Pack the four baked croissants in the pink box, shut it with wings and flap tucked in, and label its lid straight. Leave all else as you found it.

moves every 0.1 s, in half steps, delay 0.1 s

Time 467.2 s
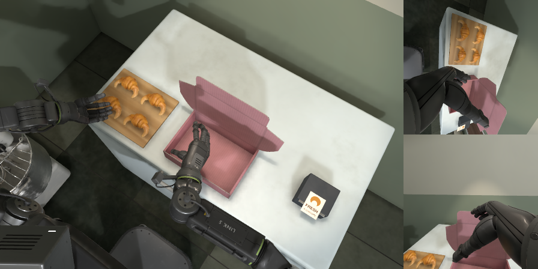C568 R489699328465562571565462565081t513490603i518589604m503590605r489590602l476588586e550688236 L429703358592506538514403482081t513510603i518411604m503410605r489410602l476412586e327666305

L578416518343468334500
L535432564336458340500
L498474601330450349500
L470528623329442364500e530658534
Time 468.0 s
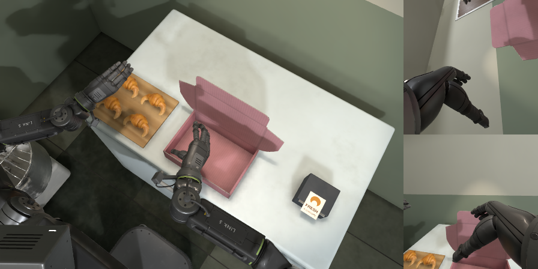C568 R489699328465562571565462565081t513490603i518589604m503590605r489590602l476588586e550688236 L436705383527530592423563501081t513510603i518411604m503410605r489410602l476412586e334711321

L477674499375452452500e536592488
L487652476396462466500e534576486
L495618466417470477500e528558488
L499582467444480486500e521540491
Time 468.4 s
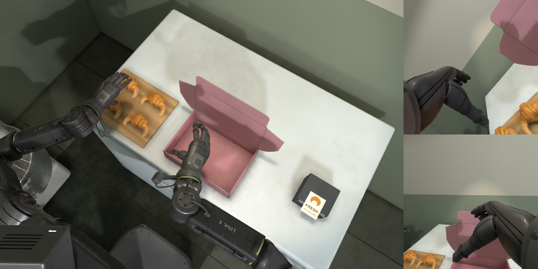C568 R489699328465562571565462565081t513490603i518589604m503590605r489590602l476588586e550688236 L432735382522579557450559436081t513510603i518411604m503410605r489410602l476412586e340727319

L499546478468488493500e513522495
L499520488485496497500e506510499
hold
hold
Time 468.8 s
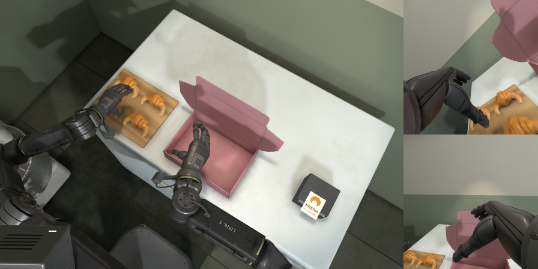C568 R489699328465562571565462565081t513490603i518589604m503590605r489590602l476588586e550688236 L432744379523588542458547423081t513510603i518411604m503410605r489410602l476412586e342732318

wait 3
L499496496
hold
L499496496
hold
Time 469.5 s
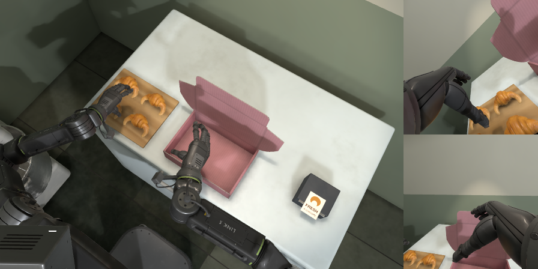C568 R489699328465562571565462565081t513490603i518589604m503590605r489590602l476588586e550688236 L432744378523588541458547422081t513510603i518411604m503410605r489410602l476412586e342732318

hold
R535522480495498489500 L507536494497502503500t500495501i500505501m500505500r500505500l500503502
R570544464491494477500 L514576491491506506500
R600562451487492470500 L524606487488508509500t500496501i500506501m500505500r500505500l500503502
R607566448487492468500e519514381 L525606484486508509500t500496501i500502500m500501500r500504500l500503502
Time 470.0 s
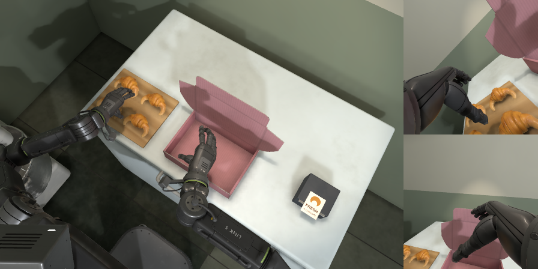C568 R494702326468565569562460567081t513490603i518589604m503590605r489590602l476588586e551689231 L433749378522589539456545422079t513506604i518415605m503414605r490414602l476414587e343734317

R607568446484492467500e508508388 L518576488t500485502i500507501m500503500
R605568448484492467500e503508391 Lt500497500i500501500m500501500
R603568449484492467500e496512398 Lt500490501i500505501m500504500
R604566451484492467500e492512408 Lt500506498i500497499m500501500
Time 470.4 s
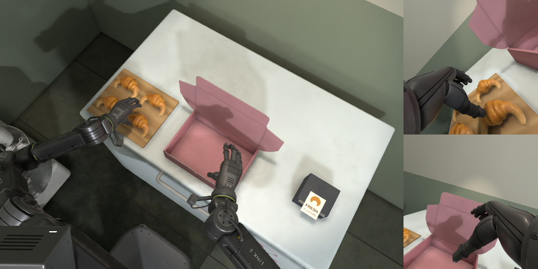C568 R515716316480577561549454574081t513490603i518589604m503590605r489590602l476588586e554692210 L436764376520593532452538421066t513498606i518421606m503417605r490418602l476417589e346740315

R603568449484494467500e486508419 Lt500506499
R603568449484494467500 Li500497499
R606568450486494466500
R604568451486492466500
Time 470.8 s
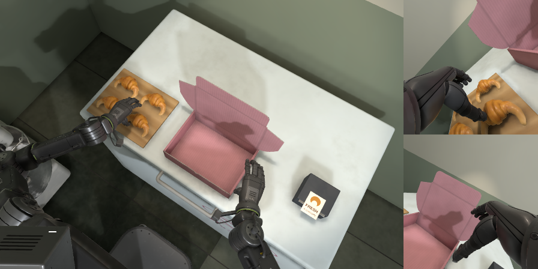C568 R533728307493585553536453580081t513490603i518589604m503590605r489590602l476588586e552694195 L436764376520593532452538421072t513503605i518419605m503418605r490418602l476417589e346740315

R604568451484492467500
R598564452485492469500
R568544465489496478500
R535522480495498487500
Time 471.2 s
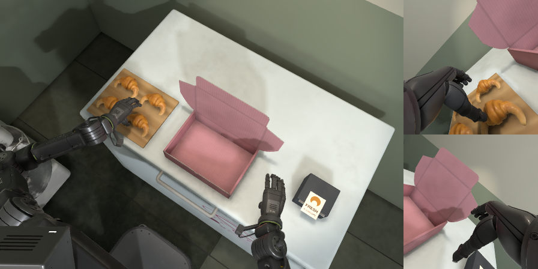C568 R552740299508589545523454586081t513490603i518589604m503590605r489590602l476588586e549695186 L436764376520593532452538421072t513503605i518419605m503418605r490418602l476417589e346740315

hold
L498500498
hold
hold
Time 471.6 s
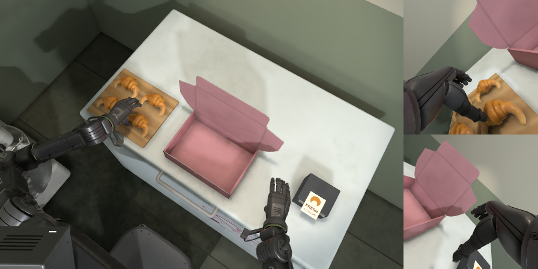C568 R554742297511589544521454586081t513490603i518589604m503590605r489590602l476588586e549696185 L436764376520593532452538421072t513503605i518419605m503418605r490418602l476417589e346740315

hold
hold
R496498499 L498500500
hold
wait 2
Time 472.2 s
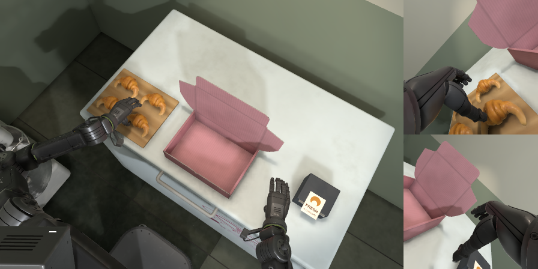C568 R554741297511589544521454586081t513490603i518589604m503590605r489590602l476588586e549696185 L436764376520593532452538421072t513503605i518419605m503418605r490418602l476417589e346740315

hold
L503526505493502506500
L507552513488506509500
L508572517482506512500
L508574517484506510500
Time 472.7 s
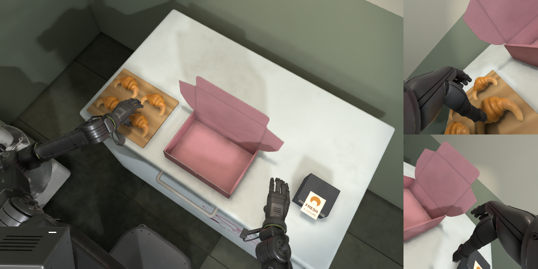C568 R554741297511589544521454586081t513490603i518589604m503590605r489590602l476588586e549696185 L437770378517595528449533420072t513503605i518419605m503418605r490418602l476417589e348741316

L505568511486504509500
L501560506489502506500t500498500i500502500m500502500r500503500l500501500
L498548500t500497500m500501500l500502501
L500538498i500502500m500501500r500502500
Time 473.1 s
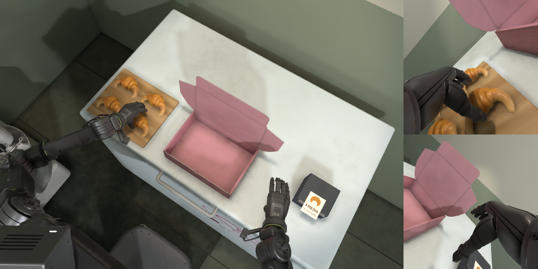C568 R554742297511589544521454586081t513490603i518589604m503590605r489590602l476588586e549696185 L438781379513597519446523419070t513502605i518420605m503419605r490420602l476418589e352743317

L500524498t500499500
L500510498m500501500
L498502498
Lt500498500i500504500m500503500r500503500l500502501
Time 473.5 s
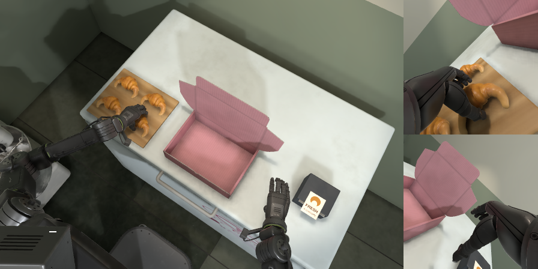C568 R554741297511589544521454586081t513490603i518589604m503590605r489590602l476588586e549696185 L438785379512597519446523419067t513500605i518421605m503420605r490421602l476419590e353745316

Lt500493500i500506500m500508500r500505500l501507502
Lt500491500i500506500m500510500r500505500l501508502
Lt500496500i500506500m500505500r500505500l500504501
Lt500497500m500504500r500505500l500503500
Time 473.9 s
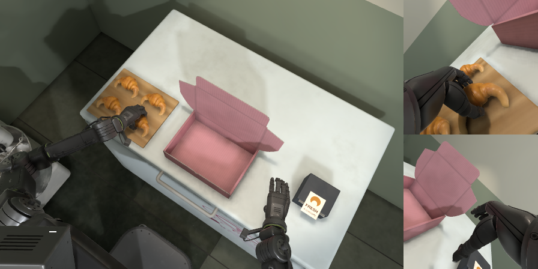C568 R554741297511589544521454586081t513490603i518589604m503590605r489590602l476588586e549696185 L438785379512597519446523419053t513494605i518427605m503428605r490426602l477427592e353745316

Li500501500m500501500r500507500l500505500
L500496498i500501500m500501500r500506500l500505500
L500484498t500497500m500501500r500505500l500504500
L500466498
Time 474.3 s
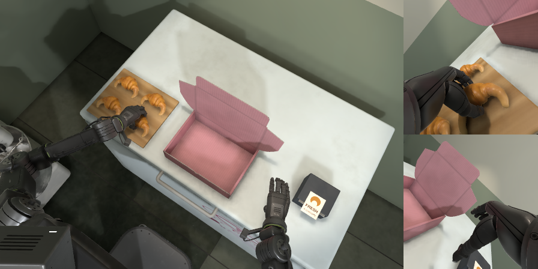C568 R554741297511589544521454586081t513490603i518589604m503590605r489590602l476588586e549696185 L438785379512597519446523419051t513493605i517430605m503429605r490433602l477432592e353745316

L500442492505500497500i500501500m500502500
L503422485512500491500i500502500e480482504
L507406478520500487500r500502500l500501500e477482499
L509404476521500485500t500497500
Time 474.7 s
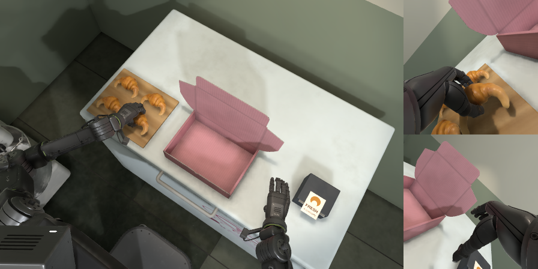C568 R554742297511589544521454586081t513490603i518589604m503590605r489590602l476588586e549696185 L438775378515596523447527420049t513492605i517431605m504430605r490435602l477433592e351742317

L506428482516500488500m500502500
L502464489509500494500
Li500502500l500501500
L500498498r500501500
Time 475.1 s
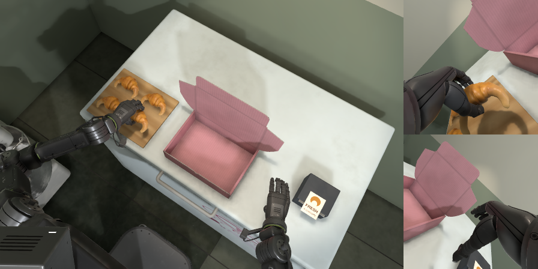C568 R554741297511589544521454586081t513490603i518589604m503590605r489590602l476588586e549696185 L440764376520593531449537423048t513492605i517431605m503431605r490436602l477434592e348740316

Lt499497500
L506498499
L541492499502500498500r500501500
L582486500503500497500l500501500
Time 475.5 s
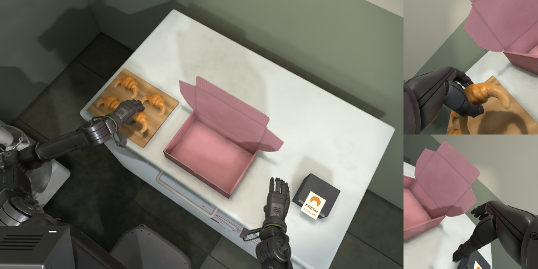C568 R554741297511589544521454586081t513490603i518589604m503590605r489590602l476588586e549696185 L440764376520593532449538423047t513491605i517432605m504432605r490436602l477435592e349741316

L614482495505500497500t500498500
L627484490r500501500
L627488482t500499500
L625492474
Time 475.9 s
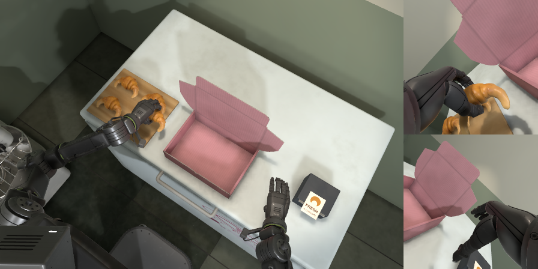C568 R554742297511589544521454587081t513490603i518589604m503590605r489590602l476588586e549696185 L459762375521592533449540423047t513491605i517432605m504432605r490436602l477436592e365748319

L624496469e622522506
L623498463e621514500
L622500461e620506496
L620502461498500500500
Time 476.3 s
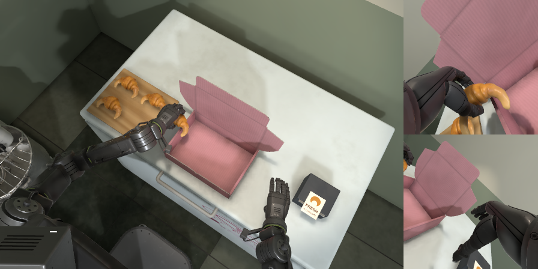C568 R554742297511589544521454586081t513490603i518589604m503590605r489590602l476588586e549696185 L478762371521592534449540424047t513492605i517432605m504432605r490437602l477436592e386753321

L611518465
L596536469496500501500
L563560478495500503500
L532576489491500504500
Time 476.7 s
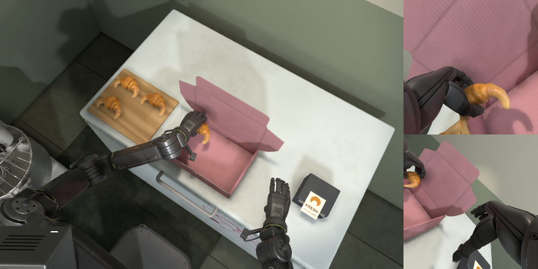C568 R554742297511589544521454586081t513490603i518589604m503590605r489590602l476588586e549696185 L500766364520592532449538423047t513492605i517432605m504432605r490437602l477436592e405753318

L508588498489500506500
L500588500491500504500i501500500
L496578501495500503500
L498564498t500499500i500499500e500504492
